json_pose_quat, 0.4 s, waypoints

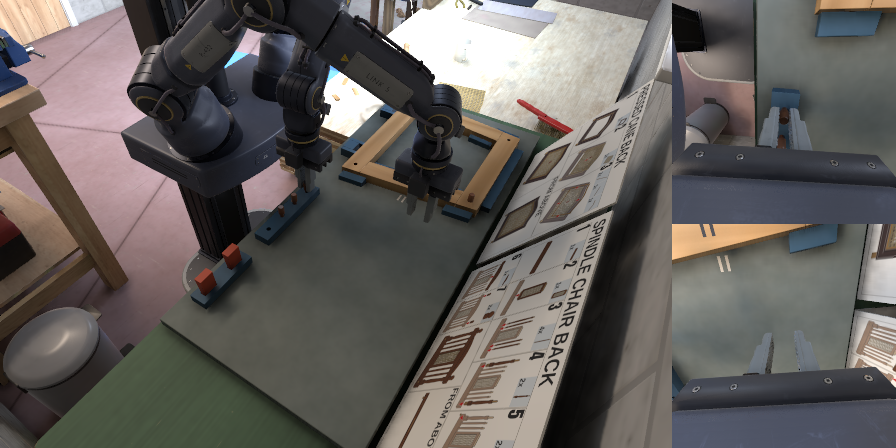R 565 -77 104, 0 0 -100, 100 0 0, 26. L 304 -97 63, 0 0 -100, 100 0 0, 12. Base. Camera 752 -663 719, -37 56 -74, 84 54 0
{"right": {"position": [0.565, -0.077, 0.104], "rotation": [0.001, 0.709, 0.705, 0.001], "gripper": 0.026}, "left": {"position": [0.304, -0.097, 0.063], "rotation": [0.001, 0.707, 0.707, -0.002], "gripper": 0.012}, "base": [0.000, 0.000, 0.000]}

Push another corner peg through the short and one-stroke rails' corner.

{"left": {"position": [0.313, -0.085, 0.093], "rotation": [0.002, 0.707, 0.707, -0.002], "gripper": 0.000}}
